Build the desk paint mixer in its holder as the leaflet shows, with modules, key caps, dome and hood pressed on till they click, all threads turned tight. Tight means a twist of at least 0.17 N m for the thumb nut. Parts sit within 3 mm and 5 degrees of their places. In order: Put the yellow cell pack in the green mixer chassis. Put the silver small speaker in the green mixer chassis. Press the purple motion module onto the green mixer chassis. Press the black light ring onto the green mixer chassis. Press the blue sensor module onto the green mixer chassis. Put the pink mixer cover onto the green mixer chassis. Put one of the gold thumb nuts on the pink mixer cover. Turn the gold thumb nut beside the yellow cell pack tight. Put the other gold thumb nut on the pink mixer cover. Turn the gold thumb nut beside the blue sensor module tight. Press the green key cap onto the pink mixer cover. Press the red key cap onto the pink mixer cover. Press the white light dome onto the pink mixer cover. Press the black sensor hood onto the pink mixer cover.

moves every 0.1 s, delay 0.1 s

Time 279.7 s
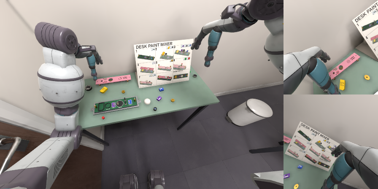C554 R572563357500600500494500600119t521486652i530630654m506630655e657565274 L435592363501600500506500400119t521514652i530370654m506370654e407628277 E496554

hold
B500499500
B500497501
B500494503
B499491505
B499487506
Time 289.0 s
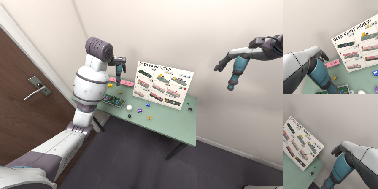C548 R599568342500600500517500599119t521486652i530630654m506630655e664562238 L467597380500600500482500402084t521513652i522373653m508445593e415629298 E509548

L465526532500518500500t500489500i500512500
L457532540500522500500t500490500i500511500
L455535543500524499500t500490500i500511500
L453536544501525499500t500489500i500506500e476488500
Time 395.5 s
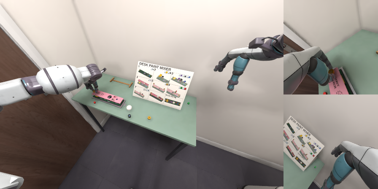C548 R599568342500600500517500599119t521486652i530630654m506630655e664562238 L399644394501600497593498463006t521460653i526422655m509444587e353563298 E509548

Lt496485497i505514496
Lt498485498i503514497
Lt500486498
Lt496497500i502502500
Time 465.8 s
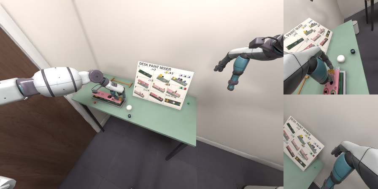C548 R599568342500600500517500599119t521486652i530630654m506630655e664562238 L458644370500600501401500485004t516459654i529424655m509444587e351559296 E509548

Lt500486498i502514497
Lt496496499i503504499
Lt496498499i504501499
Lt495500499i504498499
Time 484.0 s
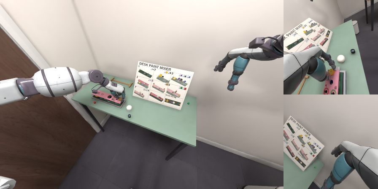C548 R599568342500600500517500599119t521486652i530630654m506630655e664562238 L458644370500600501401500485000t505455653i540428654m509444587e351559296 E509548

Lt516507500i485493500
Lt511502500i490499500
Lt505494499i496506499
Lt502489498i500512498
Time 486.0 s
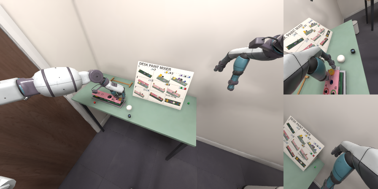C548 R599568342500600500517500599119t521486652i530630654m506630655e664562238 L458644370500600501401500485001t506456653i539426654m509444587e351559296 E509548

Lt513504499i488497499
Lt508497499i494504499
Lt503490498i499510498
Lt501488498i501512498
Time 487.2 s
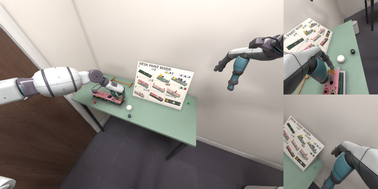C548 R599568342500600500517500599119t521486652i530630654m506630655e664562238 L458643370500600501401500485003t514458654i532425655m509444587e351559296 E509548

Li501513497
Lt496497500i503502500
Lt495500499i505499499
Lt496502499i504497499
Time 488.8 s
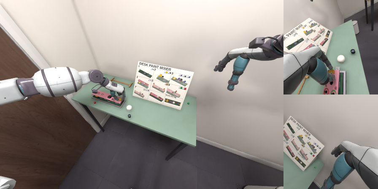C548 R599568342500600500517500599119t521486652i530630654m506630655e664562238 L458643370500600501401500485006t521460653i525422655m509444587e351559296 E509548

Lt495487498i505513497
Lt496486498i505514497
Lt497486498i503514497
Lt500486498i502513497
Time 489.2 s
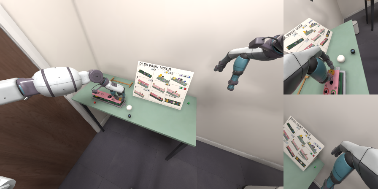C548 R599568342500600500517500599119t521486652i530630654m506630655e664562238 L458643370500600501401500485001t512457654i533426655m509444587e351559296 E509548

Lt496496499i503503499
Lt496499500i504500500
Lt495501500i504498500
Lt499503500i501496500
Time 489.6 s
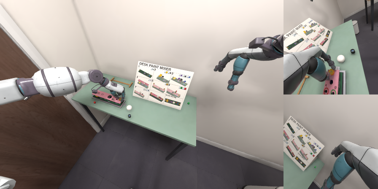C548 R599568342500600500517500599119t521486652i530630654m506630655e664562238 L458644370500600502401500485000t506455653i539429654m509444587e351559296 E509548

Lt506507500i494492500
Lt514509500i487491500
Lt517508500i485493500
Lt513503499i490498499
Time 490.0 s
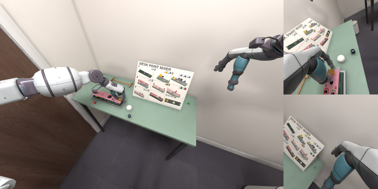C548 R599568342500600500517500599119t521486652i530630654m506630655e664562238 L458644370500600501401500485009t514462654i531420655m509444587e351559296 E509548

Lt507496499i496505499
Lt502489498i500511498
Lt501488498i501513498
Lt498490498
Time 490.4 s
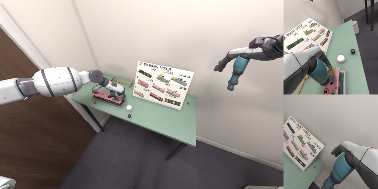C548 R599568342500600500517500599119t521486652i530630654m506630655e664562238 L458644370500600501401500485008t523461653i524421654m509444587e351559296 E509548

Lt497490498i502511497
Lt496489498i504512497
Lt495488497i505512496
Lt495487497i506513496
Lt495486498i505514497
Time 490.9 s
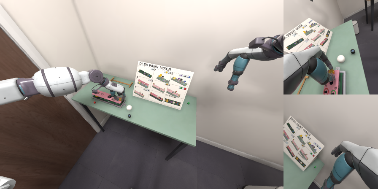C548 R599568342500600500517500599119t521486652i530630654m506630655e664562238 L458643370500600501401500485006t520460654i527423655m509444587e351559296 E509548

Lt496485498i504514497
Lt498485498i502514497
hold
Lt496498499i503502499
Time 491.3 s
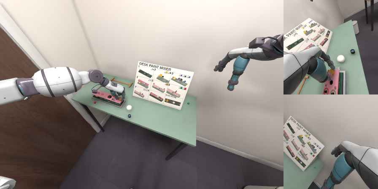C548 R599568342500600500517500599119t521486652i530630654m506630655e664562238 L458643370500600501401500485000t510456654i535428655m509444587e351559296 E509548

Lt495501500i505498500
Lt497503500i504497500
Lt503506500i498494500
Lt511509500i490492500
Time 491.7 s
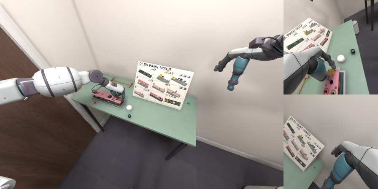C548 R599568342500600500517500599119t521486652i530630654m506630655e664562238 L458644370500600501401500485000t505455653i540428654m509444587e351559296 E509548

Lt516509500i484492500
Lt514505500
Lt509498499i493502499
Lt504491498i499509498
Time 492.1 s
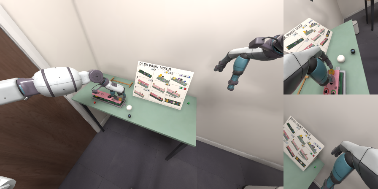C548 R599568342500600500517500599119t521486652i530630654m506630655e664562238 L458644370500600501401500485012t520464654i526419654m509444587e351559296 E509548

Lt502487498i501513498
Lt498490498i501512498
hold
Lt497490498i503511497
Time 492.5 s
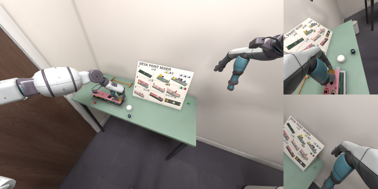C548 R599568342500600500517500599119t521486652i530630654m506630655e664562238 L458644370500600501401500485006t523460653i524422655m509444587e351559296 E509548

Lt496489498i505512497
Lt495488498i506512497
Lt495487498i505513497
Lt496486498i504514497
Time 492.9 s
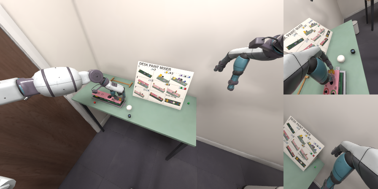C548 R599568342500600500517500599119t521486652i530630654m506630655e664562238 L458643370500600501401500485005t518459654i529423655m509444587e351559296 E509548

Lt498486498i503514497
Lt500486498i501513496
Lt496496499i503503499
Lt495500499i504499499
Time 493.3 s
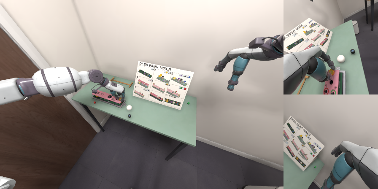C548 R599568342500600500517500599119t521486652i530630654m506630655e664562238 L458643370500600501401500485000t509455654i536429655m509444587e351559296 E509548

Li504497500
Lt500504500i500495500
Lt507508500i493492500
Lt514509500i486491500
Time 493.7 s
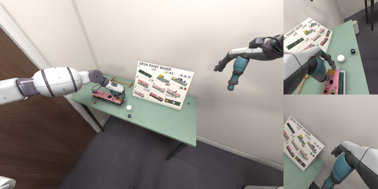C548 R599568342500600500517500599119t521486652i530630654m506630655e664562238 L458644370500600501401500485000t505455653i540427654m509444587e351559296 E509548

Lt516507500i485493500
Lt512502500i491499500
Lt506494499i497507499
Lt502489498i501512498
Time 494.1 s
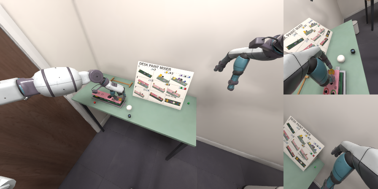C548 R599568342500600500517500599119t521486652i530630654m506630655e664562238 L458644370500600501401500485012t522464653i524419654m509444587e351559296 E509548

Lt499488498i502513498
Lt498490498
Lt497490498i502512497
Lt496489497i504512496
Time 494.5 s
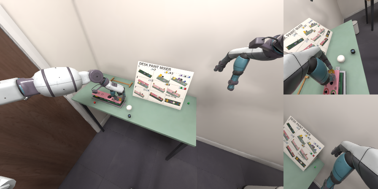C548 R599568342500600500517500599119t521486652i530630654m506630655e664562238 L458643370500600501401500485007t523460653i524422655m509444587e351559296 E509548

Lt495488497i505513496
Lt495487498i506513497
Lt496486498i505514497
Lt497486499i503514497
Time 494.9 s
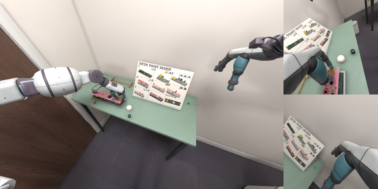C548 R599568342500600500517500599119t521486652i530630654m506630655e664562238 L458644370500600501401500485004t516459653i530424655m509444587e351559296 E509548

Lt499486498i501513496
Lt497496500i503504500
Lt496499500i504501500
Lt495501500i504499500
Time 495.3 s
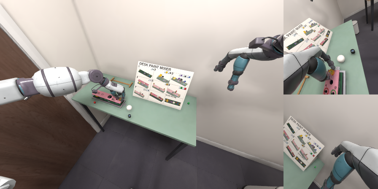C548 R599568342500600500517500599119t521486652i530630654m506630655e664562238 L458643370500600501401500485000t508454654i537429655m509444587e351559296 E509548

Lt498503499i502497499
Lt505507499i496493499
Lt513509500i489491500
Lt516509500i484492500
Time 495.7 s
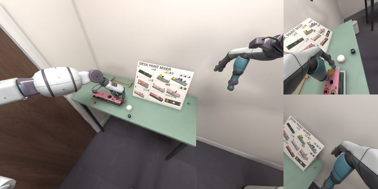C548 R599568342500600500517500599119t521486652i530630654m506630655e664562238 L458644370500600501401500485001t506456653i539426654m509444587e351559296 E509548

Lt513504500i488497500
Lt507497499i494504499
Lt503490498i499510498
Lt501487498i501512498
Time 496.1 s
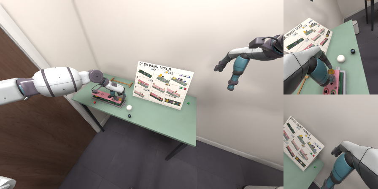C548 R599568342500600500517500599119t521486652i530630654m506630655e664562238 L458644370500600501401500485011t522463653i524420654m509444587e351559296 E509548

Lt499490498i502511498
Lt498490498
Lt497490498i504511497
Lt496489498i505512497
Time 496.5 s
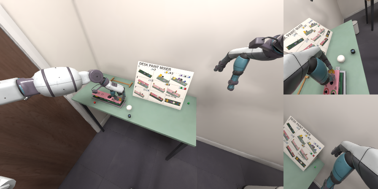C548 R599568342500600500517500599119t521486652i530630654m506630655e664562238 L458644370500600501401500485006t522460653i524422654m509444587e351559296 E509548

Lt495488498i506513497
Lt495487498i505513497
Lt496486498i504514497
Lt498485498i503514497
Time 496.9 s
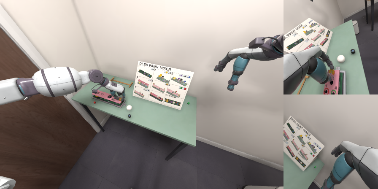C548 R599568342500600500517500599119t521486652i530630654m506630655e664562238 L458643370500600501401500485003t514458654i532425655m509444587e351559296 E509548

hold
Lt495496499i503502499
Lt493499499i504498499
Lt494500499
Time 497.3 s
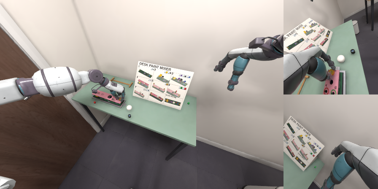C548 R599568342500600500517500599119t521486652i530630654m506630655e664562238 L458643370500600502401500485000t509456654i538430654m509444587e351559296 E509548

Lt500504499i499494500
Lt509508500i492492501
Lt515509500i485491500
Lt516507500i486494500
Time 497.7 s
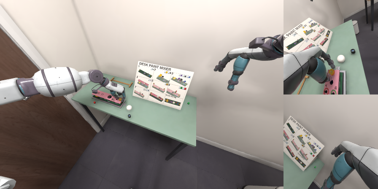C548 R599568342500600500517500599119t521486652i530630654m506630655e664562238 L458644370500600501401500485006t510460653i535422654m509444587e351559296 E509548

Lt510500499i491501499
Lt505493499i498508499
Lt502488498i501513498
Lt499489498i502512498
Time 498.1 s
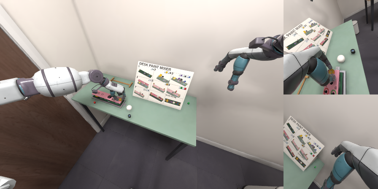C548 R599568342500600500517500599119t521486652i530630654m506630655e664562238 L458644370500600501401500485008t523461653i524421654m509444587e351559296 E509548

Lt498490498
Lt497490498i503511497
Lt496489498i504512497
Lt495488498i505512497
Lt494487498i506513497
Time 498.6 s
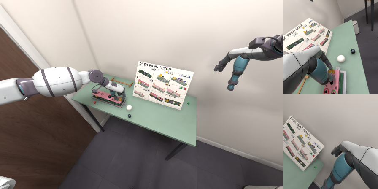C548 R599568342500600500517500599119t521486652i530630654m506630655e664562238 L458643370500600501401500485006t521460654i525422655m509444587e351559296 E509548

Lt494486497i505514496
Lt495486497i504515496
Lt497485497
Lt499489498i501511497
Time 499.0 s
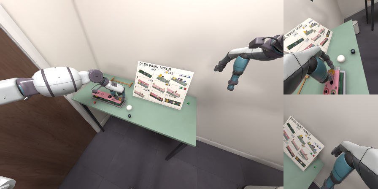C548 R599568342500600500517500599119t521486652i530630654m506630655e664562238 L458643370500600501401500484002t515458654i534426655m509444587e351559296 E509548

Lt496493499i501504499
Lt492498499i504498500
Lt491500499i505496501
Lt496503499i501493501
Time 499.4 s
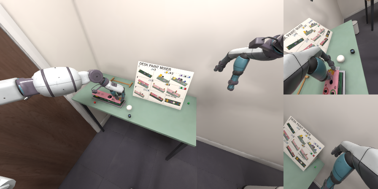C548 R599568342500600500517500599119t521486652i530630654m506630655e664562238 L458643370500600501401500485000t510456654i537431653m509444587e351559296 E509548

Lt505507499i494491500
Lt513508500i488491500
Lt515507500i487493500
Lt499499500i501501500
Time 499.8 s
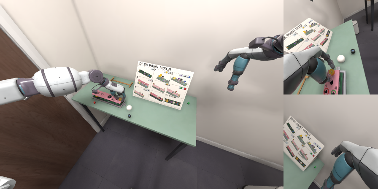C548 R599568342500600500517500599119t521486652i530630654m506630655e664562238 L458644370500600501401500485005t509459653i536423654m509444587e351559296 E509548

Lt503502500i496499501m500501505
Lt503502500i496499501
Lt506502500i493499501m500501505
L500497500t503504500i496498500
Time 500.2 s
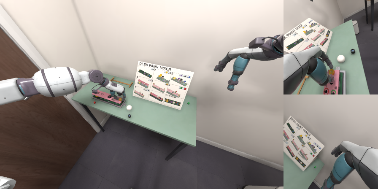C548 R599568342500600500517500599119t521486652i530630654m506630655e664562238 L458644370500600501401500485011t518464654i527419655m509445591e351559296 E509548

L500493500t501504500i498497500
L500490500
L500491500
L500495500
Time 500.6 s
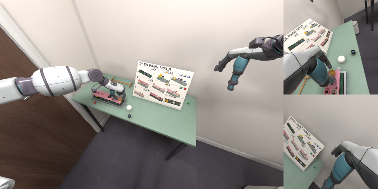C548 R599568342500600500517500599119t521486652i530630654m506630655e664562238 L458642370500600502401500485016t521468654i523417655m509445593e351559296 E509548

L500498500
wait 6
Lt500501500i499498500
Lt500508501i499489501
Lt500523502i499474501
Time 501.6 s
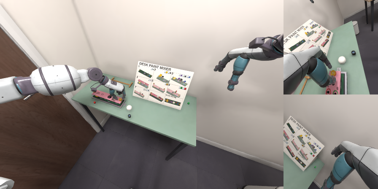C548 R599568342500600500517500599119t521486652i530630654m506630655e664562238 L458640370500600501401500485018t521469654i523415655m509445593e350558296 E509548

Lt500535500i499467499
Lt501536497i500470497
Lt500525496i500479496
Lt500513497
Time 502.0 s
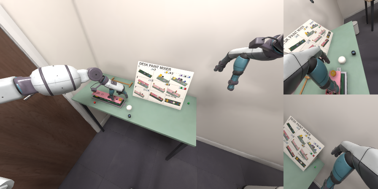C548 R599568342500600500517500599119t521486652i530630654m506630655e664562238 L458640370500600501401500485067t521501655i521382655m509445593e350558296 E509548

Lt500505499
hold
hold
hold
